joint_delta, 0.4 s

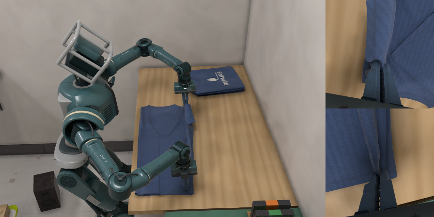R joints 68 58 -73 102 -105 86 -48, 476 -293 851, 11 1 -99, 99 1 11, 4. L joints 102 42 -101 94 -84 84 -38, 504 201 942, 5 0 -100, -100 -1 -5, 3. Torso joints 347. Base. Camera 403 -1374 2079, -1 80 -60, 100 -1 -3

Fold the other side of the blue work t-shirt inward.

R486521499537471469519496 L506551497611464479563498 B500500500
